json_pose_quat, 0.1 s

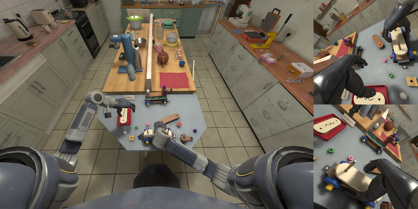R 366 -3 101, -1 0 -100, 100 2 -1, 64, tips 16 7 125, 24 86 125, 7 86 125, -10 42 58, -22 40 53. L 470 201 185, 0 0 -100, -48 88 0, 73, tips 15 -3 125, 24 -90 125, 6 -90 125, -10 -40 66, -22 -39 59. Base. Head 0 54. Camera 106 1 794, 58 0 -81, 0 -100 0
{"right": {"position": [0.366, -0.003, 0.101], "rotation": [0.001, -0.698, -0.716, 0.004], "gripper": 0.064, "thumb": [0.016, 0.007, 0.125], "index": [0.024, 0.086, 0.125], "middle": [0.007, 0.086, 0.125], "ring": [-0.010, 0.042, 0.058], "little": [-0.022, 0.040, 0.053]}, "left": {"position": [0.470, 0.201, 0.185], "rotation": [0.001, 0.249, -0.969, 0.002], "gripper": 0.073, "thumb": [0.015, -0.003, 0.125], "index": [0.024, -0.090, 0.125], "middle": [0.006, -0.090, 0.125], "ring": [-0.010, -0.040, 0.066], "little": [-0.022, -0.039, 0.059]}, "base": [0.000, 0.000, 0.000], "head": [-0.001, 0.951]}

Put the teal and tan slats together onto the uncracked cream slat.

{"right": {"position": [0.367, -0.004, 0.142], "rotation": [0.000, -0.669, -0.744, 0.004], "thumb": [0.015, 0.007, 0.124], "index": [0.024, 0.087, 0.125], "middle": [0.007, 0.087, 0.125], "ring": [-0.010, 0.041, 0.062], "little": [-0.021, 0.040, 0.057]}, "left": {"position": [0.475, 0.163, 0.179], "rotation": [-0.001, 0.323, -0.946, 0.003], "thumb": [0.015, -0.003, 0.124], "middle": [0.006, -0.091, 0.125], "little": [-0.022, -0.039, 0.060]}, "head": [-0.002, 0.949]}
